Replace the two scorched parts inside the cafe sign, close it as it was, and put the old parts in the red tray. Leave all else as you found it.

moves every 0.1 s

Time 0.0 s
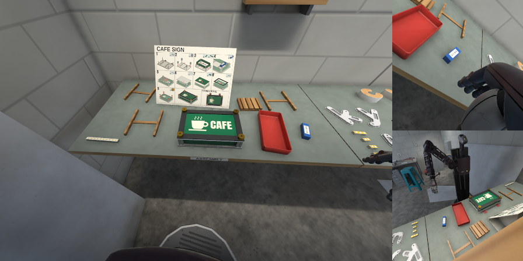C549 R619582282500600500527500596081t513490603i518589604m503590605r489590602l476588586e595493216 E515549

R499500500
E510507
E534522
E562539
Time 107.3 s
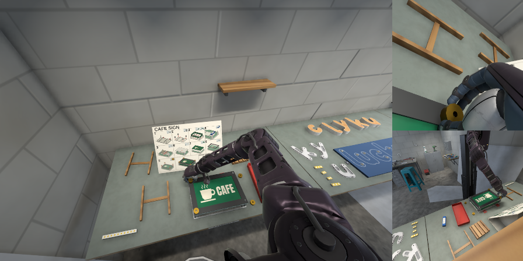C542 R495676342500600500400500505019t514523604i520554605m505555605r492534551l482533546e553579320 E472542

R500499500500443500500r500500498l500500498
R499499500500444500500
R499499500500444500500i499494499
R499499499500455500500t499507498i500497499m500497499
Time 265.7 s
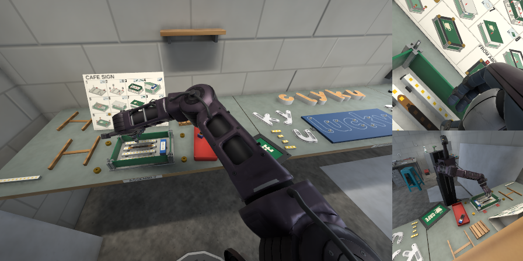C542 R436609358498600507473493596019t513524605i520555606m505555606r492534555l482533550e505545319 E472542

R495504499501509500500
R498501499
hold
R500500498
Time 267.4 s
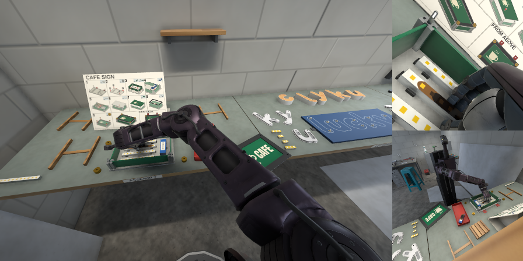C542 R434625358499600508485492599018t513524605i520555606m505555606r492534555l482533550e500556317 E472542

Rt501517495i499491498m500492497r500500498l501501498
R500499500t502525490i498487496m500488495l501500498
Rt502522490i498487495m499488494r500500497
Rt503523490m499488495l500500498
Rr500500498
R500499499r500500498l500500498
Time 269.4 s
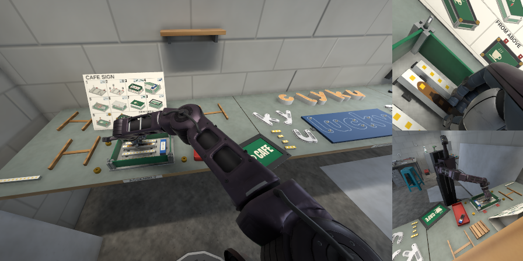C542 R434621359500600496485504599009t513530604i520551605m506551605r491535547l482535543e500556317 E472542

R500499499
R500499499
R500498499
R500494499
R500489498
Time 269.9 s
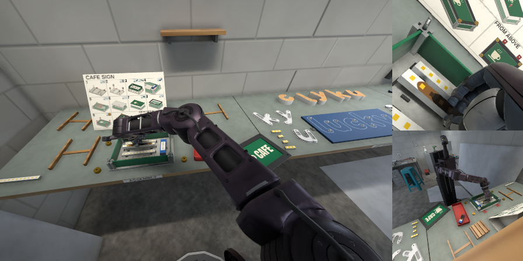C542 R434620359501600496485504599009t513530604i520551605m506551605r491535547l482535543e500555317 E472542

R502480498
R506473499500498500500
R516468500501494500500
R528469501501489500500
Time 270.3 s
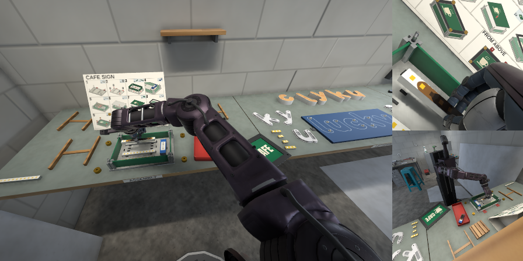C542 R436612359501600497483503599009t513530604i520551605m506551605r491535547l482535543e506548320 E472542

R543476502502484501500e557477517
R554485502502480501500e569481514
R561492501502478501500e576490509
R561497501502477501500e575498502
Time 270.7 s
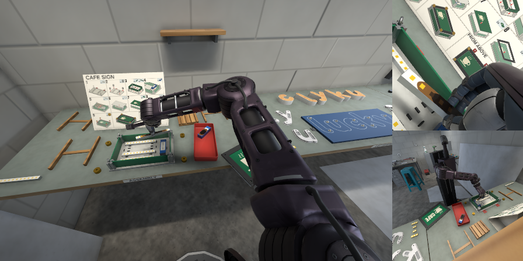C542 R458603360500600500456499590009t513530604i520551605m506551605r491535547l482535543e533541326 E472542

R561500501502477501500e573501495
R559501501502478501500e568504489
R553503501501481501500e557505486
R547506501501483501500e549507484
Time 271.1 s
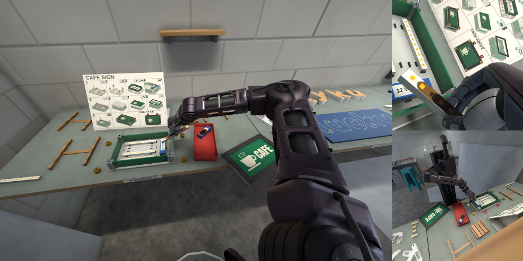C542 R482604361497600503431496572009t513530604i520551605m506551605r491535547l482535543e561542322 E472542

R541508501501484501500e538507485
R537509500501486501500e533508485
R532511501501488501500e526508487
R528512500501489501500
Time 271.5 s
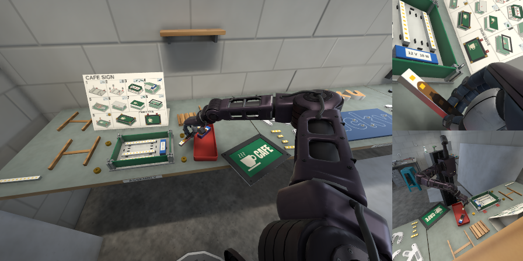C542 R498608361494600504418493556009t513530604i520551605m506551605r491535547l482535543e575545316 E472542

R527513501501490500500
R526513500501490500500
R524511500500491501500
R520509500500492501500
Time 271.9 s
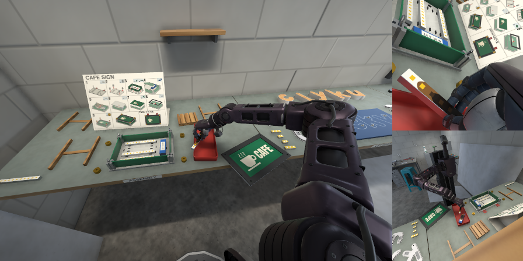C542 R509613362492600503411492544009t513530604i520551605m506551605r491535547l482535543e582550311 E472542

R512506500501495500500t503524488i499490496r500501500
hold
hold
hold
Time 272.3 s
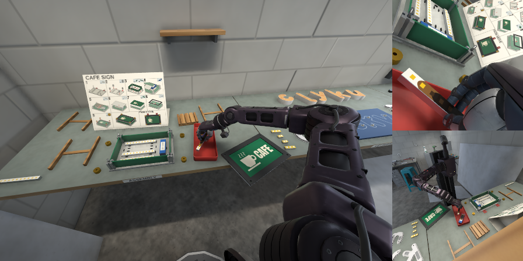C542 R513615362492600504409491540008t514531603i521552605m506552605r491536547l482535543e584552310 E472542

hold
R499506499
R499514499
R500521499
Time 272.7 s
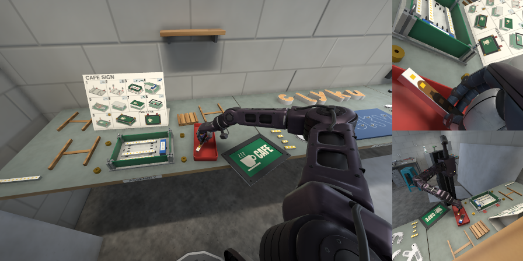C542 R512618362492600504409491540008t514531603i521552605m506552605r491536547l482535543e583553311 E472542

R500522499
R500517499
R499509499t502517493i498491497m499491496
R499503499t500506498i499497499m500497499
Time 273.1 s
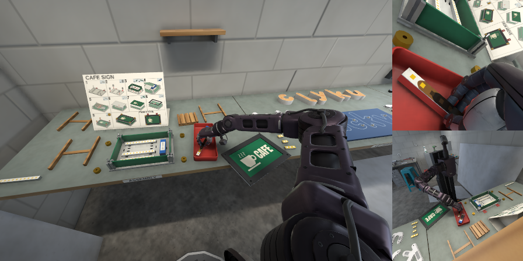C542 R513625362492600503409491540008t514531603i521552605m506552605r491536547l482535543e581555312 E472542

Rt500499500i500501500m500501500
Rt500497500i500503500m500503500
Rt500496500i501504500m500504500
hold
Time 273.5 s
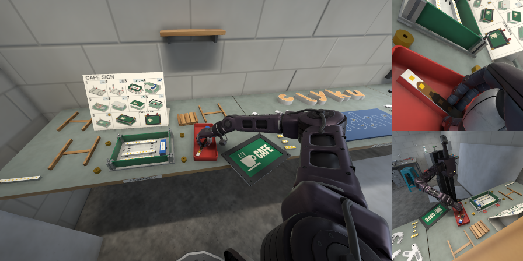C542 R512625362492600504409491540014t513528604i521554605m506554605r491536547l482535543e581556312 E472542

Rt500497500i500501500r500500501l500500501
Rt500497500i499500500r500498503
Rt499497501i499500500r500498505l500498504
Rm499500500r500499503l500499503
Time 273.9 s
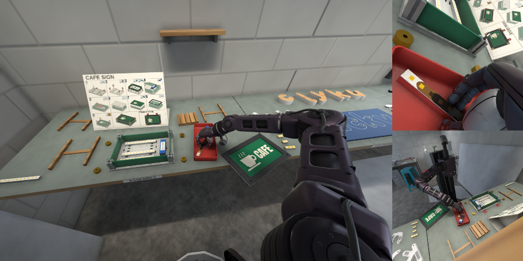C542 R512625362492600504409491540020t513523604i520556605m506556605r491534551l482534546e581556312 E472542

Rr500500502
Rr500500502l500500501
Ri500501500l500500501
hold
Rr500500502l501500501
Rl501500501
R500497499r500500502l500500501
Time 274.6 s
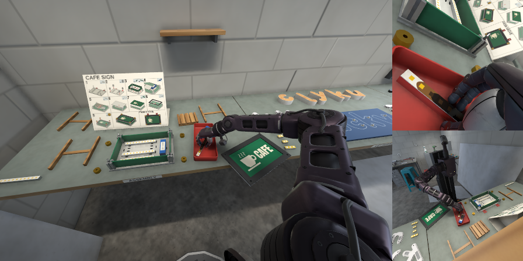C542 R513625362492600504409491540022t512522605i520557605m505556605r492534554l482533548e581556312 E472542

R500493499l500500501
R499487499l500500501
R499479499e504490498
R499467499e505486495
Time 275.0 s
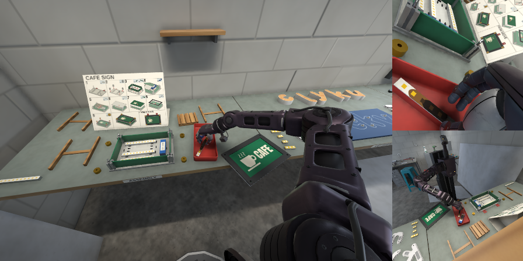C542 R513619362492600504409491540022t512522605i520557605m505556605r492534555l482533549e583554311 E472542

R499455499e507485494
R499443499e508485493
R499437499e507484493
R498441500499504500500e504484495
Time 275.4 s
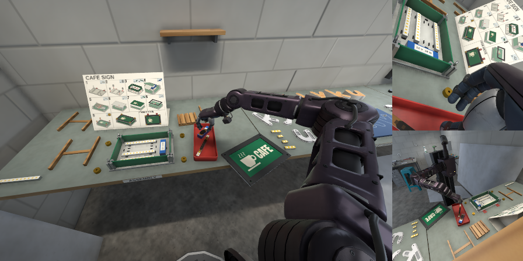C542 R512595362492600504409491541022t512522605i520557605m505556605r492534555l482533549e586547308 E472542

R495448502499508500500e500485498
R492466504500514500500e496486501
R490483507500519500500
R489492508500521500500
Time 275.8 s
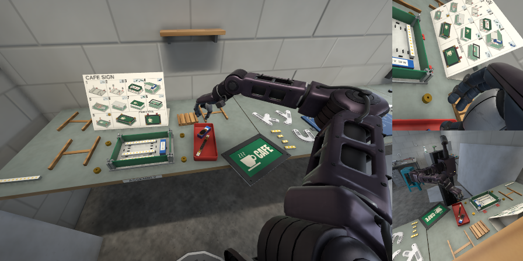C542 R510582365493600505421491560022t512522605i520557605m505556605r492534555l482533549e585541309 E472542

R489495508500522500500
R488497508500523500500
R488499508500524500500
R487500508500525500500
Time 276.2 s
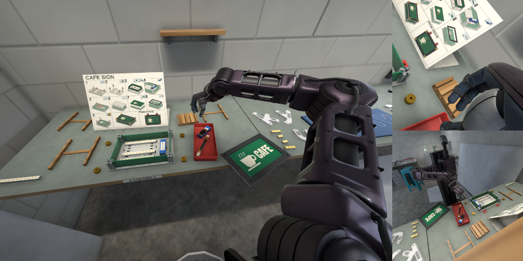C542 R506581368495600507441492580022t512522605i520557605m505556605r492534555l482533549e579537312 E472542

R487500509500527500500
R486500511500529500500
R485500512501532500500e465487514
R482500513501537500500e452485516
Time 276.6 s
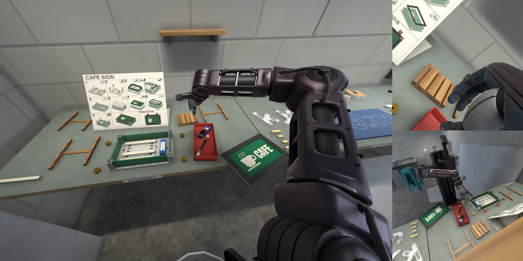C542 R499582374499600508486491599022t512522605i520557605m505556605r492534555l482533549e567532317 E472542

R479500515500541500500e441484515
R479506515500541500500e434484511
R483513513500536499500e436488505
R489527508501524500500e452499503
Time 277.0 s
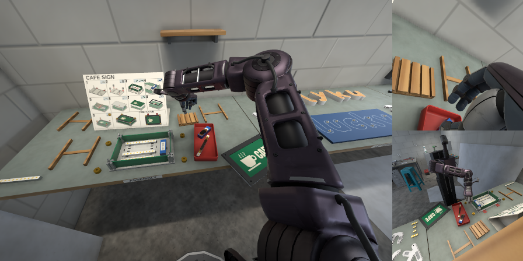C542 R492586380504600507539492592022t512522605i520557605m505556605r492534555l482533549e542526322 E472542

R494538504501513500500e471514505
R498537501500505500500e487518505
R500528499
R500514498
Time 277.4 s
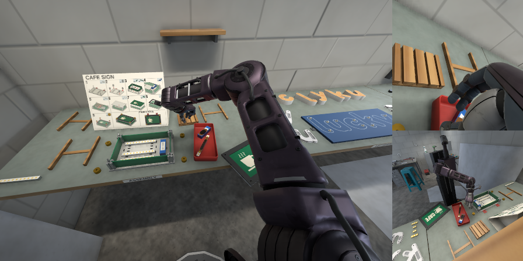C542 R491600381504600507546492588022t512522605i520557605m505556605r492534555l482533549e533532324 E472542

hold
hold
hold
B500501501
B501505507
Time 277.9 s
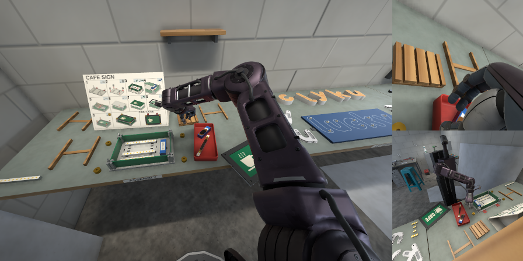C542 R491600381504600507546492588022t512522605i520557605m505556605r492534555l482533549e533533324 E472542

B504514518
B507525532
B509535545
B510543555
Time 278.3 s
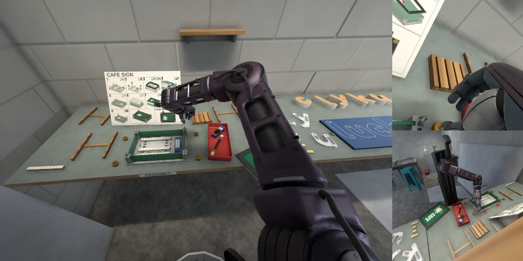C542 R490600381504600507546492589022t512522605i520557605m505556605r492534555l482533549e532533324 E472542

B511549563
B511553568
B512556572
R500499498 B512558574
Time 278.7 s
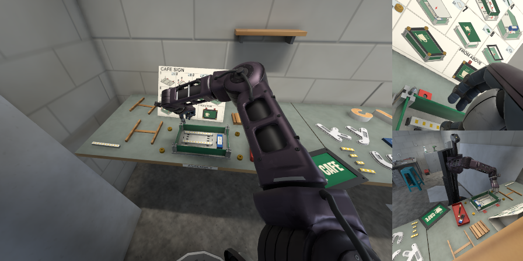C542 R491600381504600507546492588022t512522605i520557605m505556605r492534555l482533549e533533324 E472542

B512557573
B511553569
B510547562
B509541553
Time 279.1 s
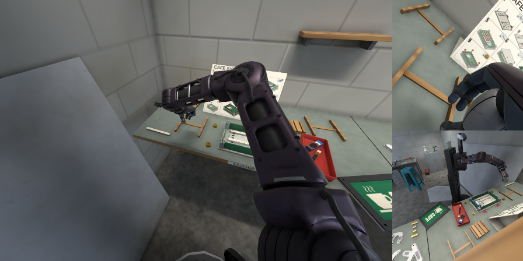C542 R492600381504600507546491588022t512522605i520557605m505556605r492534555l482533549e529533324 E472542

B508533543
B506523531
B504513517
hold
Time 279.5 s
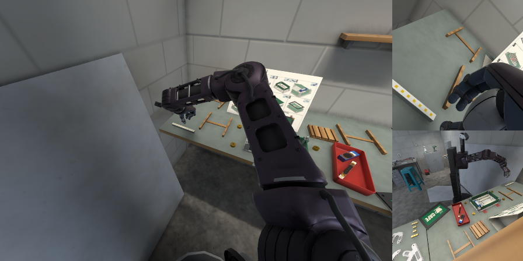C542 R492600381505600507546491588022t512522605i520557605m505556605r492534555l482533549e534533324 E472542

hold
hold
hold
hold
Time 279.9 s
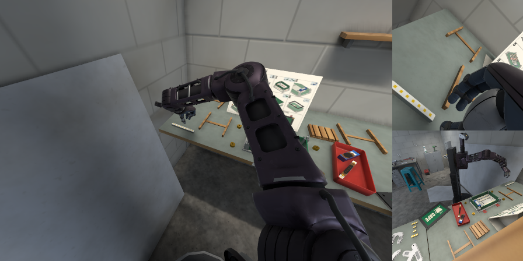C542 R491600381504600507546492588022t512522605i520557605m505556605r492534555l482533549e533533324 E472542

hold
R500499499
hold
hold
hold
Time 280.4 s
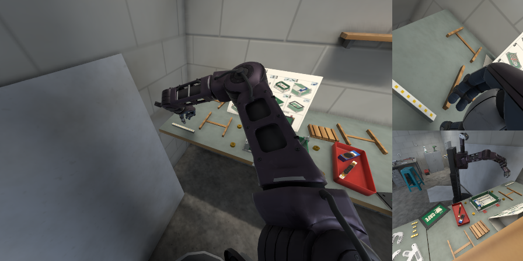C542 R491600381504600507546492588022t512522605i520557605m505556605r492534555l482533549e533533324 E472542

R497504504t500499500m500501500
R494510510
R491516516
R488520520
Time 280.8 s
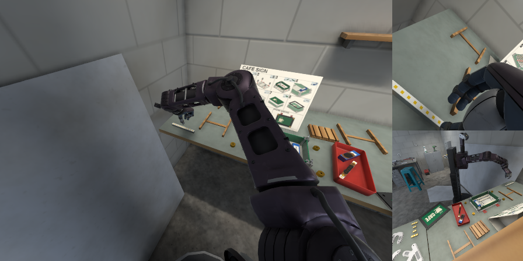C542 R489606387504600507546492588023t512522605i520557605m505557605r492534555l482533549e529537325 E472542

R488521522501501500500
R488520522
R490517519
R493513514
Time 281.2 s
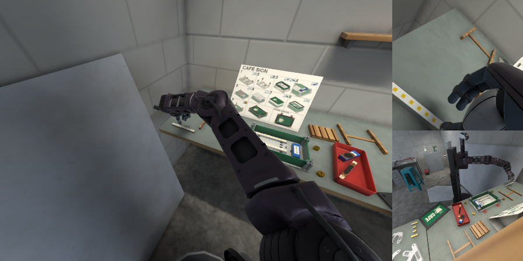C542 R485613395504600507547492588023t512521605i520557605m505557605r492534555l482533549e518550324 E472542

R496507507
hold
hold
hold
R500505499
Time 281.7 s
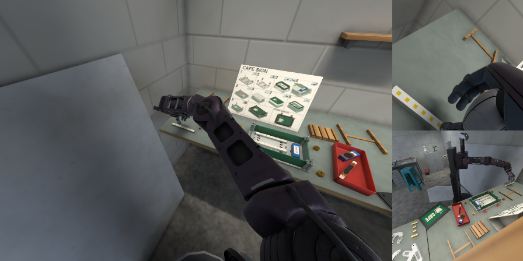C542 R484615397504600508547491588023t512521605i520557605m505557605r492534555l482533549e514553323 E472542

R500513500
R500521500
R500524500
R500519500
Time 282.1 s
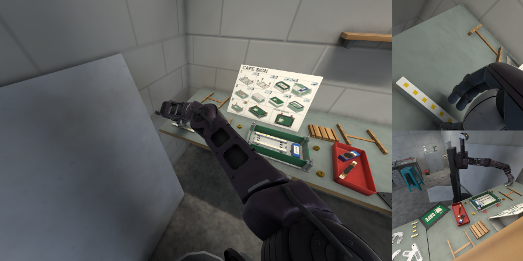C542 R484623397504600508547491588023t512521605i520557605m505557605r492534555l482533549e512560322 E472542

R500511499e496515498
R500504498
hold
R500499499
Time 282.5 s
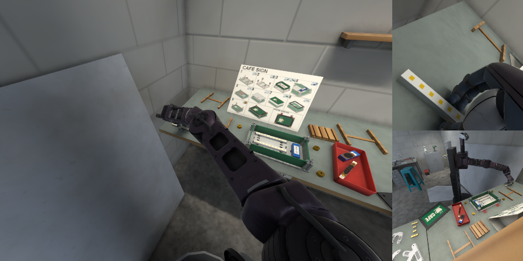C542 R484626397504600508547491588023t512521605i520557605m505557605r492534555l482533549e512563322 E472542

Rt500506500i500496500m500495500l501499501
hold
Rt500505500m500495500
Rt500503499m500498499
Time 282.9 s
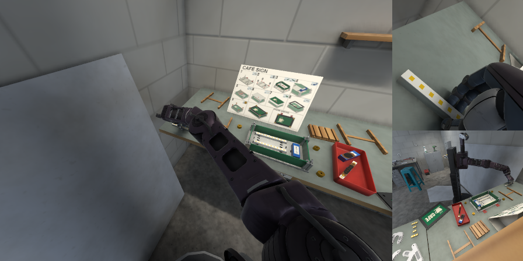C542 R484626398504600508547491588014t512527605i520553605m505553605r492534555l482532550e511563322 E472542

Rt501510497i499496499m500495498r500500498l500500498
Rt502519493i498491497m500491496
Rt503525489i498488496m500488495r500500497
Ri498488496l501500498
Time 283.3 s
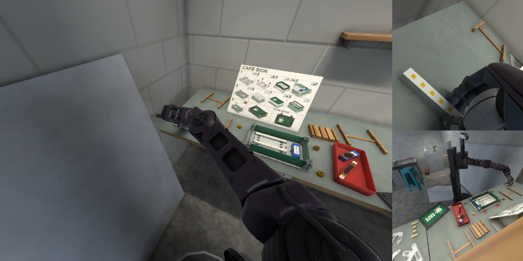C542 R484626398504600508547491588009t513530604i519552605m506551605r492534554l482533549e511563322 E472542

Rm499488495r500500498
Rt502522490r500500498l501501498
Rr500500498l500500498
Rm499488494r500500498l500500498
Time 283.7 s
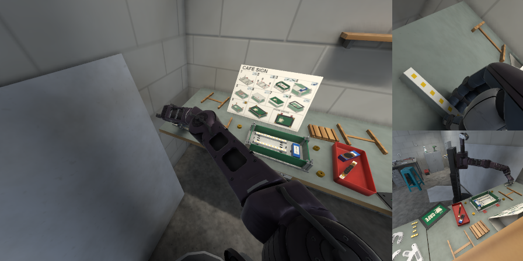C542 R484626398504600508547491588009t513530604i519552605m505551605r492534551l483533546e511563322 E472542

R500494499
R500488499r500500498l500501498
R500480498
R500475498
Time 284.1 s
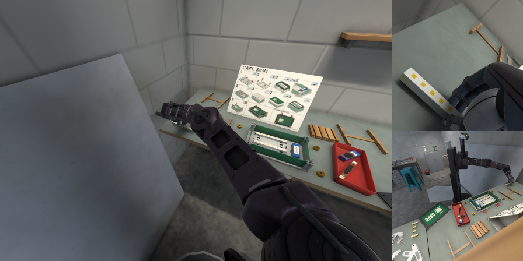C542 R484622398504600508547491588009t513530604i519552605m505551605r492534549l482534544e513560323 E472542

R499477498r500501499l500501499
R500484499
R500491499
hold
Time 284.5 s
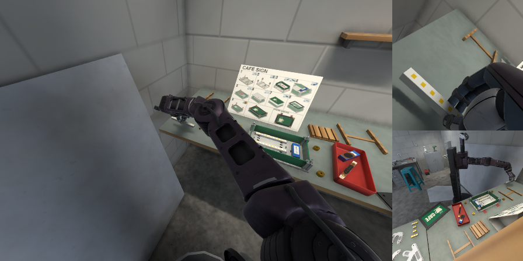C542 R484615398504600508547491588009t513530604i519552605m505551605r492535548l482534543e515555324 E472542

Rt501522490r500501499l500501499
hold
R501499499
R508496497
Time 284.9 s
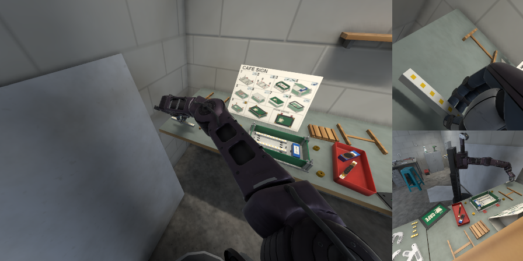C542 R484615398504600508547491588009t512530604i519552605m505551605r492536547l482535542e516555324 E472542

R519493494
R536490489
R550490485500499500500
R558493483e565480500
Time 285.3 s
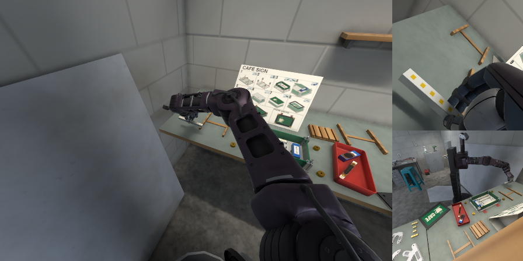C542 R498612394504600508546491588009t512530604i519552605m505551605r492536547l482535542e534548326 E472542

R562496483500499500500e564484494
R562498483500498500500e562489489
R562499482e562497484
R562499482500499499500e563505478
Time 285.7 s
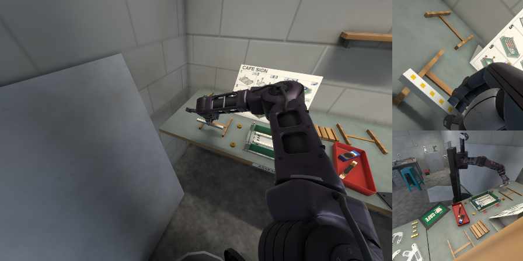C542 R521611388504600509544490589009t512530604i519552605m505551605r492536547l482535542e561543322 E472542

R562500482500499499500
R562499483500498500500e558514468
R562499483
R563499483501499499500
